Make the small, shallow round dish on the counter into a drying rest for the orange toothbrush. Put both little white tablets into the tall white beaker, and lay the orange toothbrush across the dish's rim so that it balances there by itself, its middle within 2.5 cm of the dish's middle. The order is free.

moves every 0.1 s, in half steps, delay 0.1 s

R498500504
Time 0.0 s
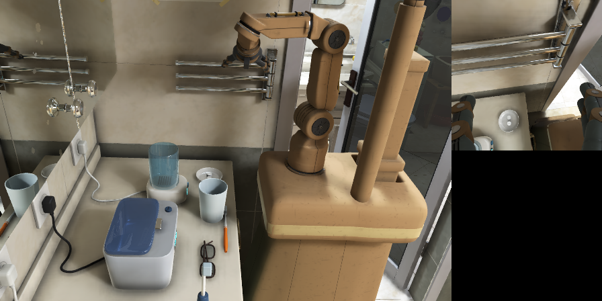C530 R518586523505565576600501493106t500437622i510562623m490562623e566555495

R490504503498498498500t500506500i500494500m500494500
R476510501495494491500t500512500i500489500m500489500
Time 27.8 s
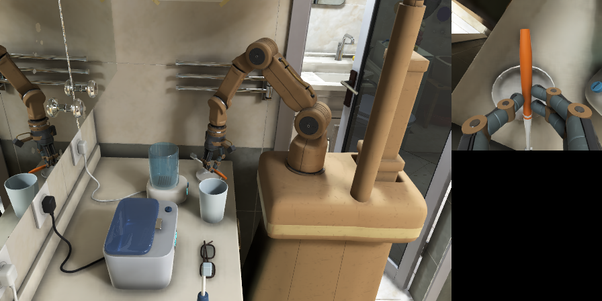C530 R497674524494600495427492432006t500490622i510511622m490510623e527573513

R502522500
R500520500
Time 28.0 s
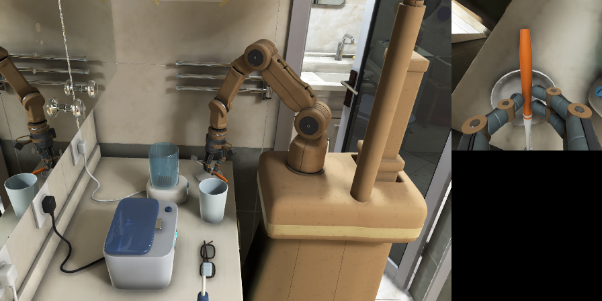C530 R498677524494600495427493432006t500490622i510511622m490510623e526574514

R500516500t500509496i500493497m500492497
R500512500t500503499i500497499m500497499
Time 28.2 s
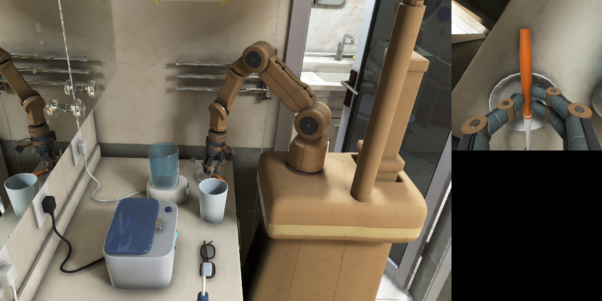C530 R498679523494600495427493432006t500490622i510511622m490510623e525576514

R500508502t500499500i500501500m500501500
Rt500499500
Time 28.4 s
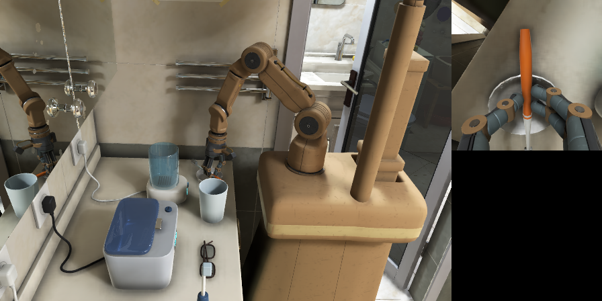C530 R498680523494600495427492432007t500489622i510511623m490511623e525577515

Rt500498500i500502500m500502500
R498500500t500498500i500503500m500502500
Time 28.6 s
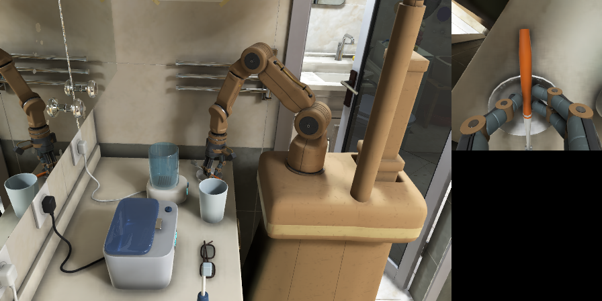C530 R498680524494600495427492432009t500488622i510512623m490512623e524577515

Rt500496500i500504500m500504500
Rt500496500
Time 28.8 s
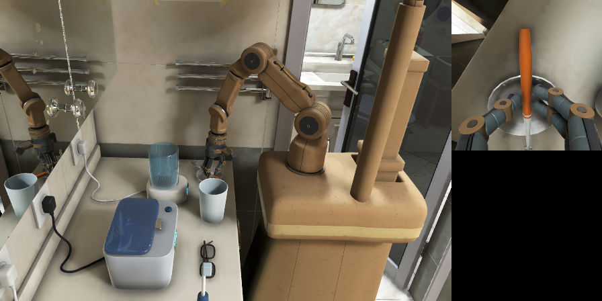C530 R498680523494600495427492432012t500487622i510514623m490513623e524577515

Rm500503500
Rt500497500m500502500
R502492502t500493500i500507500m500507500
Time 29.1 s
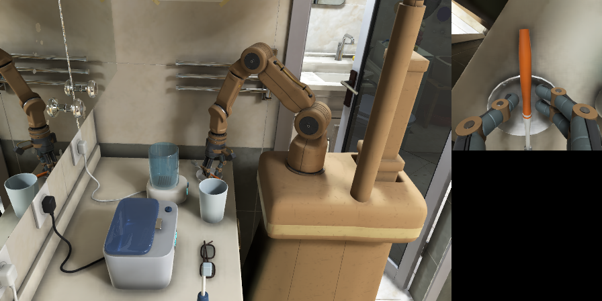C530 R498680523494600495427492432017t500484622i510516623m490516623e524577515

R504480500t500487500i500512500m500512500
R511470495t500488500i500512500m500512500
